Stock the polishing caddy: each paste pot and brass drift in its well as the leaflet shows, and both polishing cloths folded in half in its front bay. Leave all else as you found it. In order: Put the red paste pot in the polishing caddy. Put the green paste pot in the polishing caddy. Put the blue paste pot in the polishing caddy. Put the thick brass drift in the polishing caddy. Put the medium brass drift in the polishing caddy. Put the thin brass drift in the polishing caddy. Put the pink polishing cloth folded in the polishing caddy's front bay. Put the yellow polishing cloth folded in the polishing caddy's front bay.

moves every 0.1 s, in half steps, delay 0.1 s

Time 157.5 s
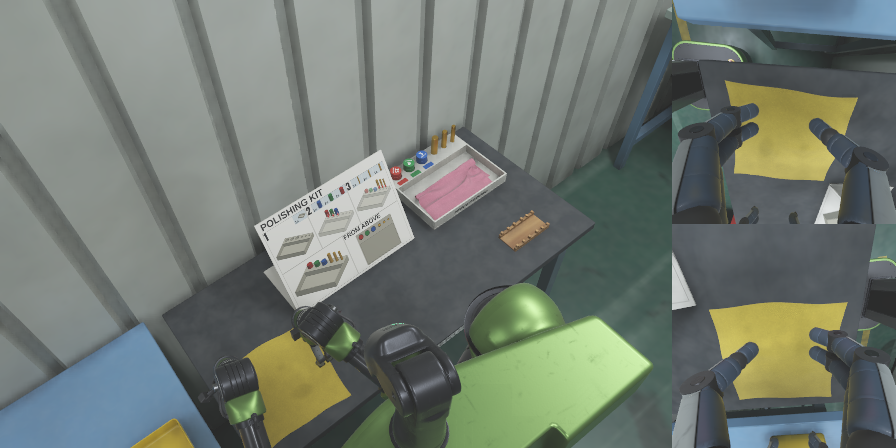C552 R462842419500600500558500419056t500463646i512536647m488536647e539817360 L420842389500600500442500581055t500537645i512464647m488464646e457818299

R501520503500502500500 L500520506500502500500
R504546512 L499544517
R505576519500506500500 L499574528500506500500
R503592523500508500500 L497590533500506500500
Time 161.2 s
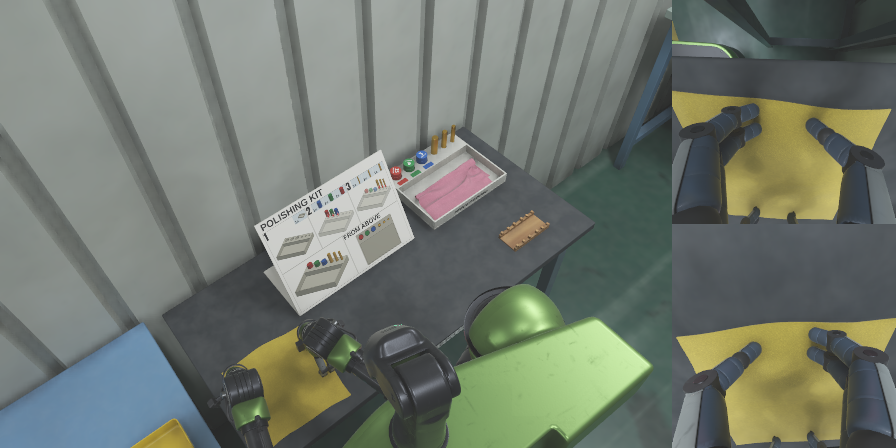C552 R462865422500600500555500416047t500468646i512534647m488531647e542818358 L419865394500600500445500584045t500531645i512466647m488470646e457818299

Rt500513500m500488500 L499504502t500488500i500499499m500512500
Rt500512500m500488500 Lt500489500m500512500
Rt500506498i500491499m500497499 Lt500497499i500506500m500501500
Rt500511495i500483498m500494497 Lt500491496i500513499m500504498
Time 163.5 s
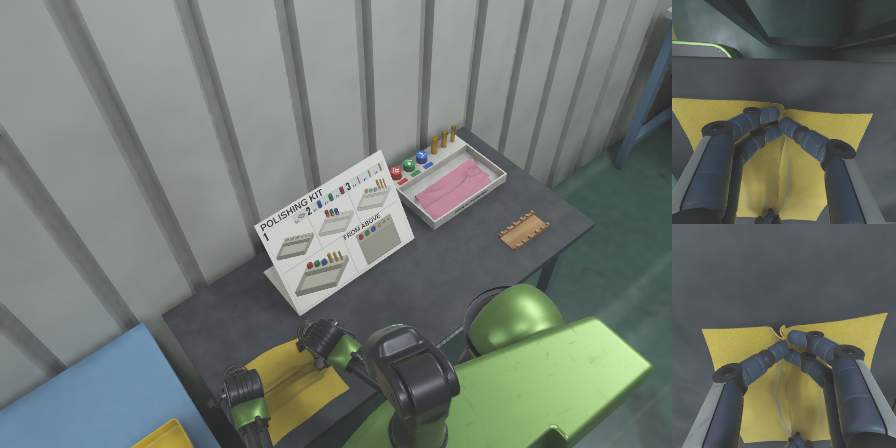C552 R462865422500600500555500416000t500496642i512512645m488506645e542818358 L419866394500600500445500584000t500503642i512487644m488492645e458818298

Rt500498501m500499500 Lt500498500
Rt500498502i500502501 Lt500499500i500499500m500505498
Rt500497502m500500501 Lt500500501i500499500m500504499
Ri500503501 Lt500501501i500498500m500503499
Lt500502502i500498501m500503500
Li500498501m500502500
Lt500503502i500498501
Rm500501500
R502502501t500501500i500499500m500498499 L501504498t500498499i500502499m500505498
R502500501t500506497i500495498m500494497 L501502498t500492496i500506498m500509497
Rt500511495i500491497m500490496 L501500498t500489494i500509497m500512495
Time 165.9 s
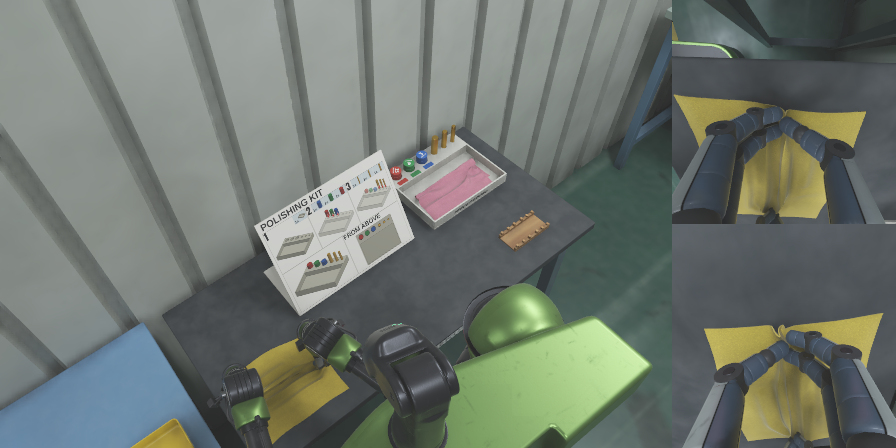C552 R462864422500600500555500416000t500497643i512511645m488505646e542818358 L419864394500600500445500584000t500504643i512490644m488492646e458818298

R503462499t500510495 L503462499
R501466498 L503466499
hold
R501488498
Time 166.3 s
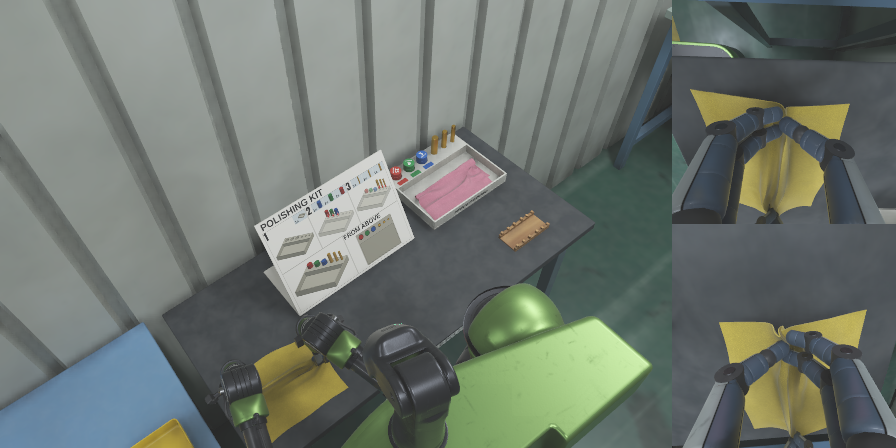C552 R462859422500600500555500416000t500497643i512511645m488503645e542818358 L419859394500600500445500584000t500503643i512490644m488492646e457818299

hold
hold
L501498498
hold
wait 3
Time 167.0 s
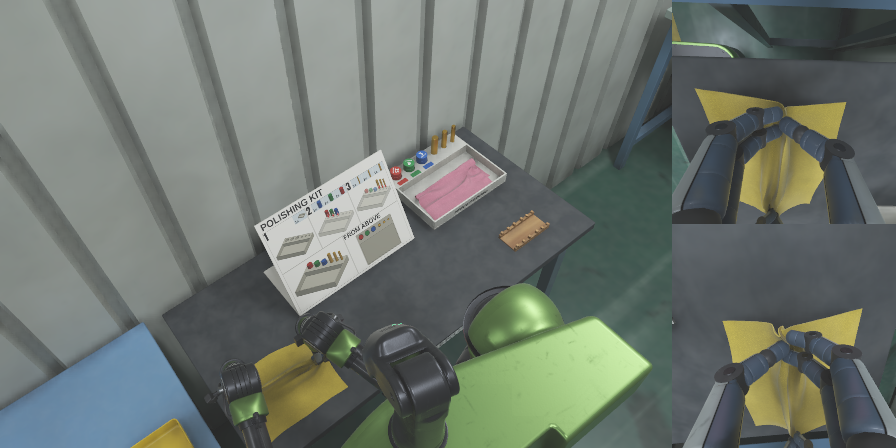C552 R462858422500600500555500416000t500497643i512511645m488503645e541817359 L419858394500600500445500584000t500503643i512490644m488492646e457817299

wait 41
R501486498 L501486498
R501472498 L501470498
R501454498 L501452498
R501442498 L501442498
R501434498 L503436499
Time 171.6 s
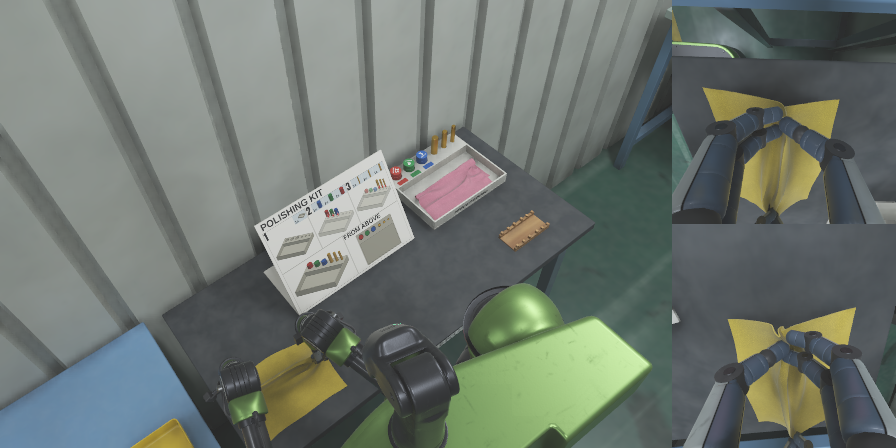C552 R462855422500600500555500416000t500497643i512511645m488503645e541817359 L419855394500600500445500584000t500503643i512490644m488492646e457817300

R501432498 L503434499
R500438500 L502438501
R500446500 L502446501
R501464498 L501462498
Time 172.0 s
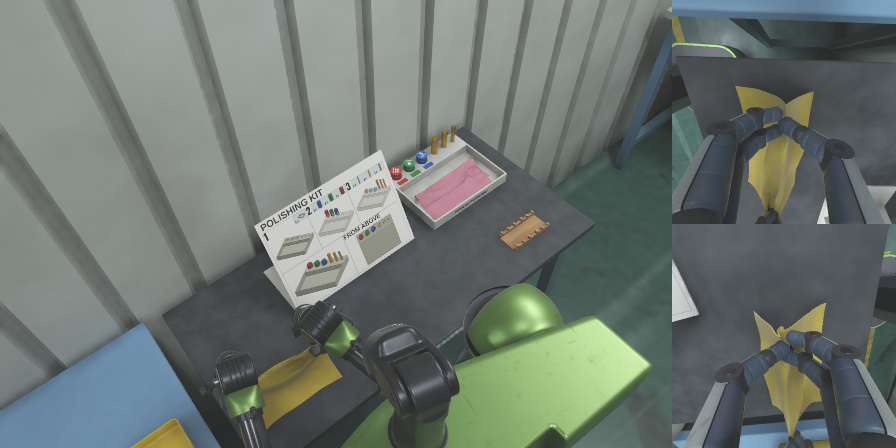C552 R462845422500600500555500416000t500497643i512511645m488503645e539817360 L419845394500600500445500584000t500503643i512490644m488492646e456817302

R501478498
L501490498
hold
hold
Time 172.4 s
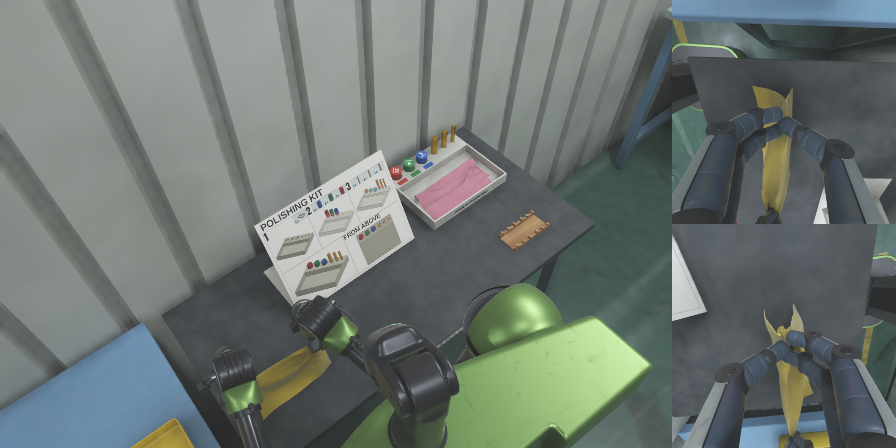C552 R462840422500600500555500416000t500497643i512511645m488503645e537817361 L419841394500600500445500584000t500503643i512490644m488492646e456817304

hold
hold
hold
hold
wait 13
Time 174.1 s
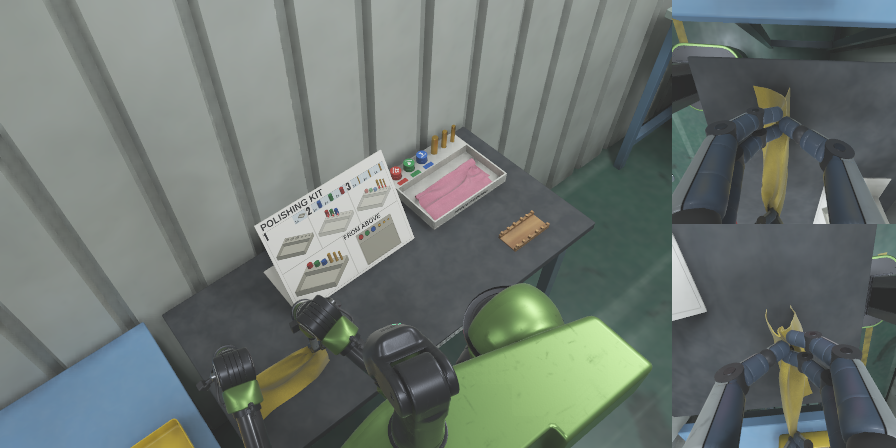C552 R462840422500600500555500416000t500497643i512511645m488503645e537817362 L419841394500600500445500584000t500503643i512490644m488492646e456817304

hold
hold
hold
hold
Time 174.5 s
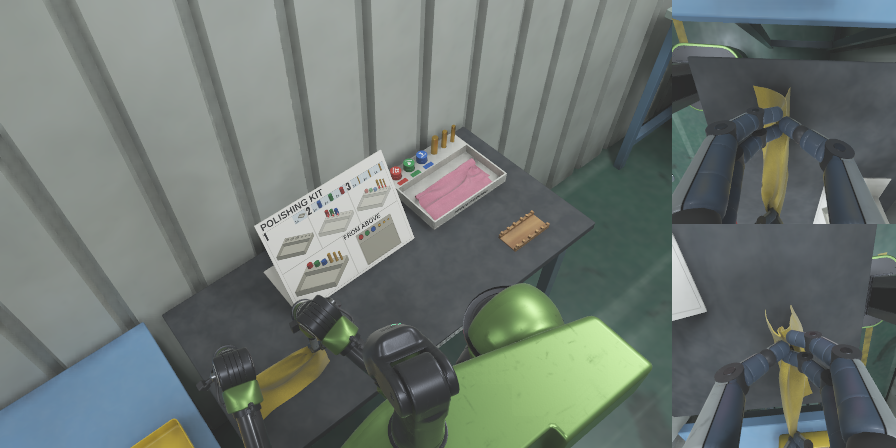C552 R462840422500600500555500416000t500497643i512511645m488503645e537817362 L419841394500600500445500584000t500503643i512490644m488492646e456817304

hold
hold
hold
hold
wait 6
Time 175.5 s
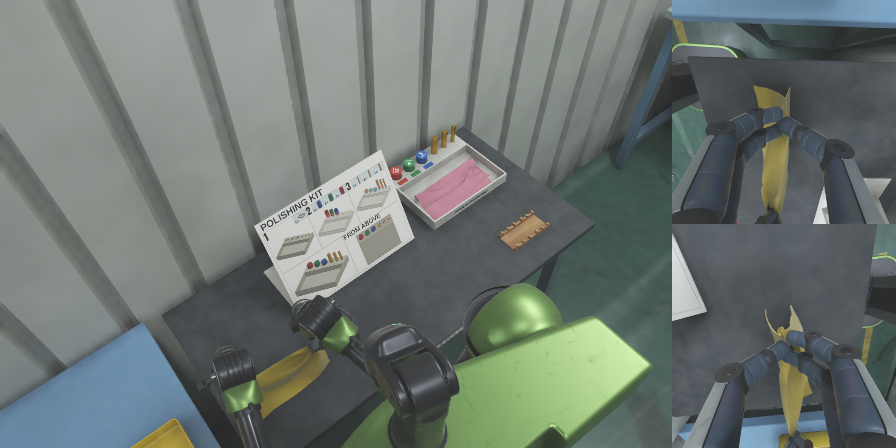C552 R462840422500600500555500416000t500497643i512511645m488503645e537817362 L419841394500600500445500584000t500503643i512490644m488492646e456817304

hold
hold
hold
hold
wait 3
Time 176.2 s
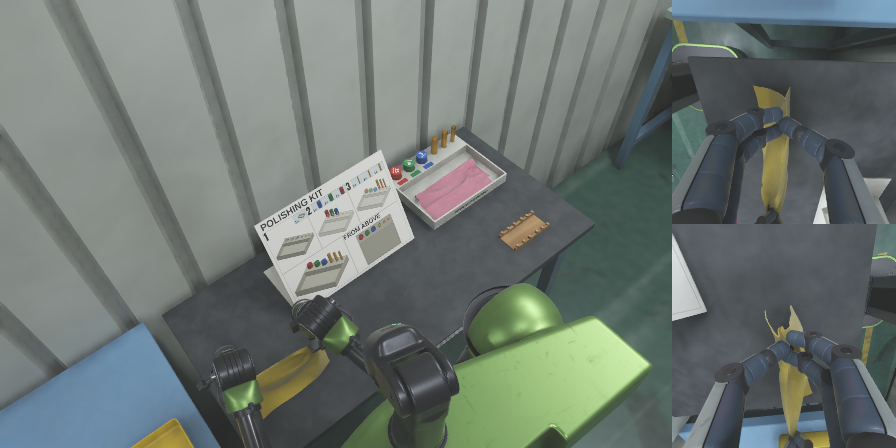C552 R462840422500600500555500416000t500497643i512511645m488503645e537817362 L419841394500600500445500584000t500503643i512490644m488492646e456817304

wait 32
R503474499 L501476498
R500448500 L500450500
R493416512 L494420508
R481404529 L486406522500498500500
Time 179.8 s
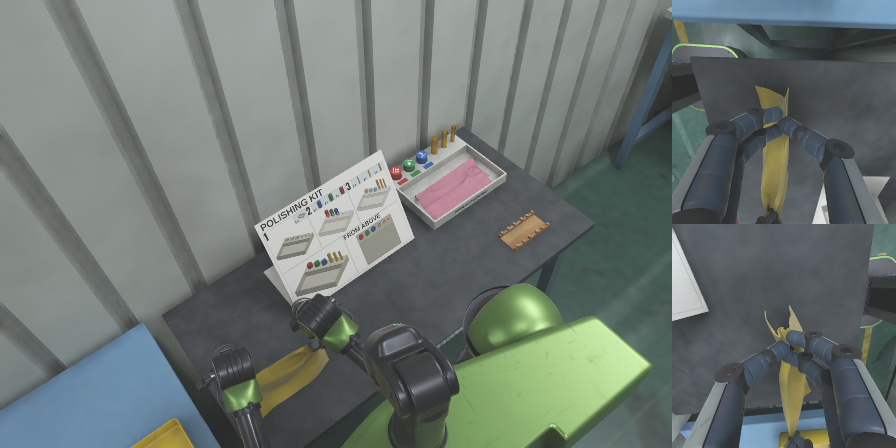C552 R462838422500600500555500416000t500497643i512511645m488503645e536817362 L419838395500600500445500584000t500503643i512490644m488492646e455817305

R463408558500498500500 L469408548500496500500
R447426580500496500500 L454422570497494501500
R445448585500494500500 L448444578
R451464575500494500500 L453460571499496502500
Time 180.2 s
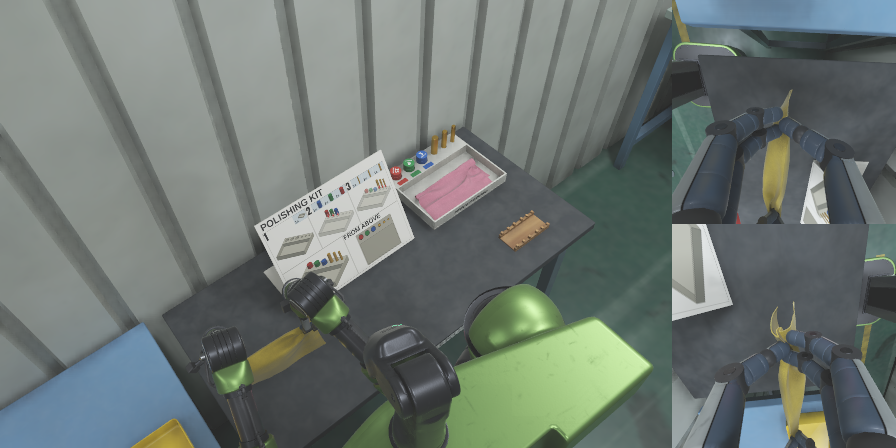C552 R457824429500600500556500417000t500497643i512511645m488503645e526813370 L415825400500600500444500583000t500503643i512490644m488492646e451813316

R468478550 L470476546500496500500
hold
R495492507 L498492506
hold
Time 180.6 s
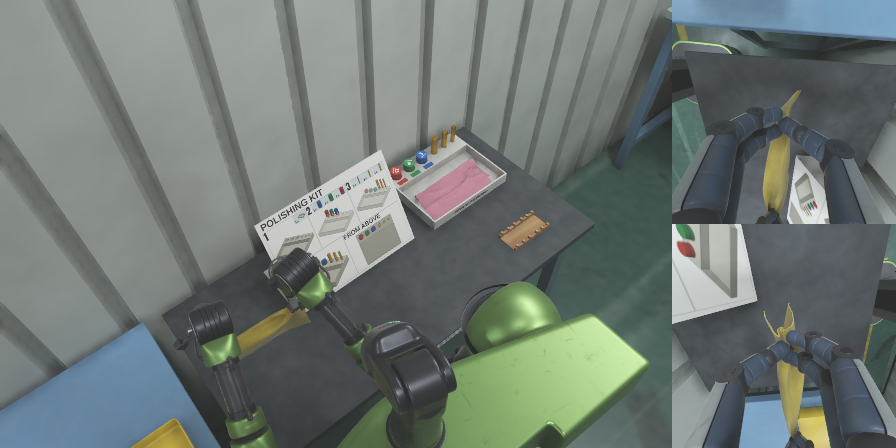C552 R451820439500600500558500418000t500497643i512511645m488503645e519808378 L409820410500600499442501582000t500503643i512490644m488492646e446809326

hold
hold
hold
hold
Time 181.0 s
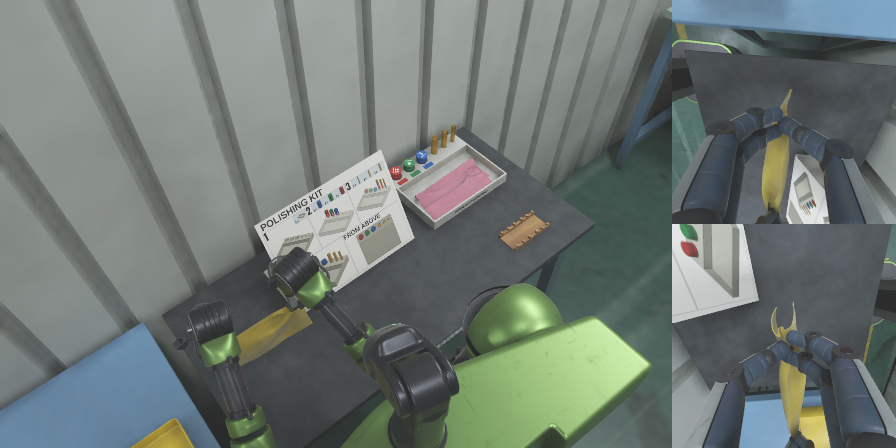C552 R451820439500600500558500418000t500497643i512511645m488503645e518808378 L409820410500600500442500581000t500503643i512490644m488492646e446809327

L501498498
R503498499
hold
hold
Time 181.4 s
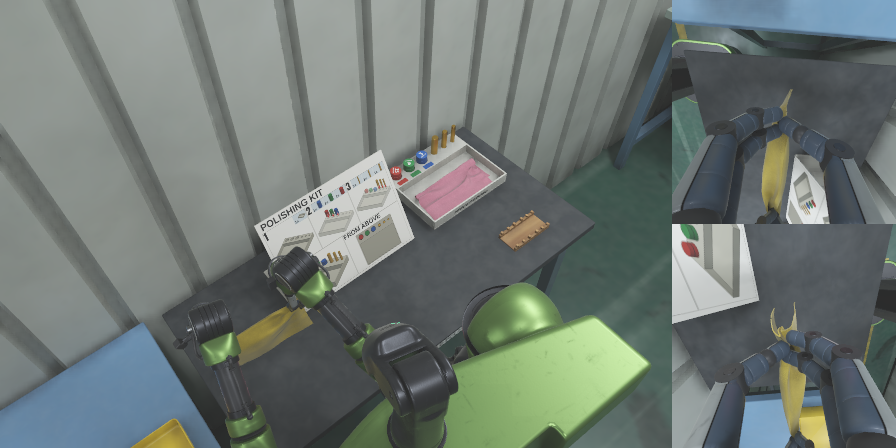C552 R450820440500600500558500418000t500497643i512511645m488503645e518808378 L409820410500600500442500581000t500503643i512490644m488492646e446809327

hold
R501500498
hold
hold
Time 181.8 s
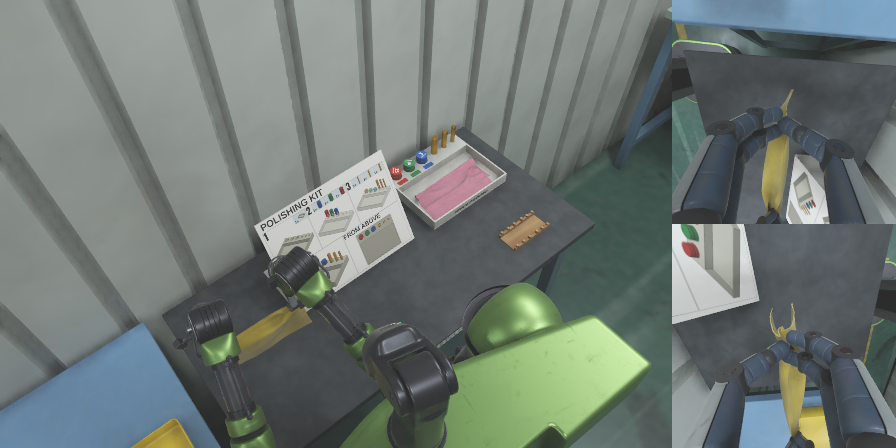C552 R451820440500600500558500418000t500497643i512511645m488503645e518808378 L409820410500600500442500581000t500503643i512490644m488492646e446808327

hold
hold
B500499500
B500496500
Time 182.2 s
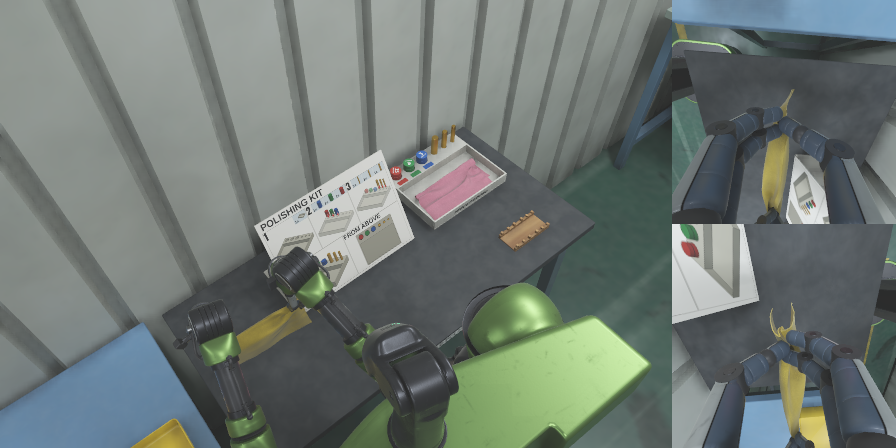C552 R450820440500600500558500418000t500497643i512511645m488503645e518808378 L409820410500600500442500581000t500503643i512490644m488492646e446808327

B500490500
B501484501
B501478501
B501473501
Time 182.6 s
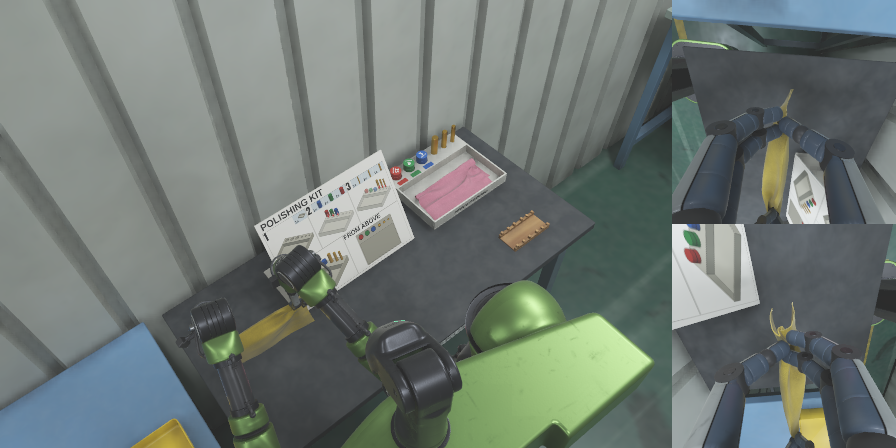C552 R453820441500600500558500418000t500497643i512511645m488503645e521808380 L411820411500600500442500581000t500503643i512490644m488492646e449808329

B501468501
B502463501
B502457501
B502453501
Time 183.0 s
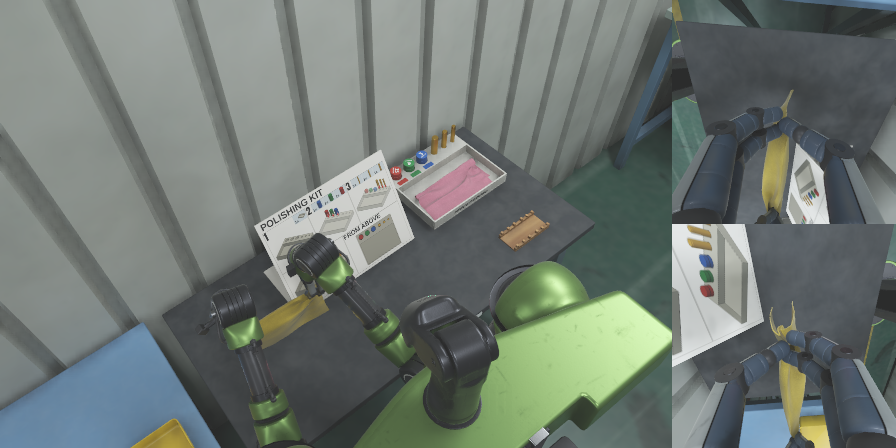C552 R463820449500600500558500419000t500497643i512511645m488503645e531808388 L421820419500600500442500581000t500503643i512490644m488492646e459808337

B502449502
B502445502
B502440502
B503437502
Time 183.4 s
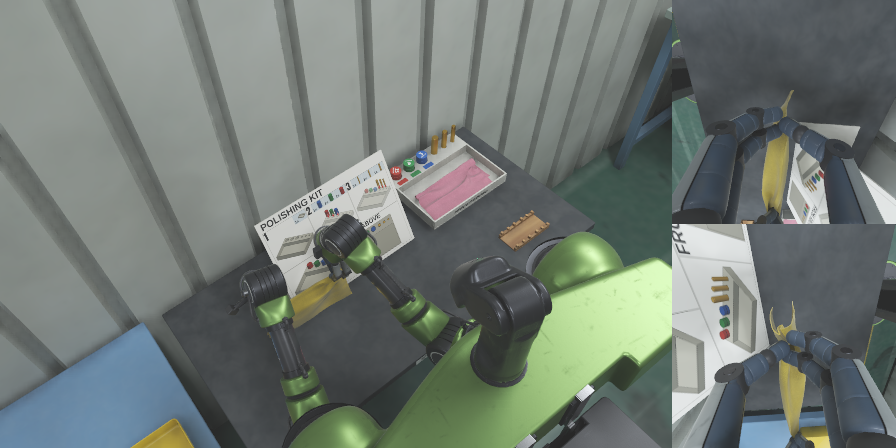C552 R479820462500600500558500419000t500497643i512511645m488503645e547808401 L437820432500600500441500581000t500503643i512490644m488492646e476808349

B503435502
B503432502
B503429502
B503428503
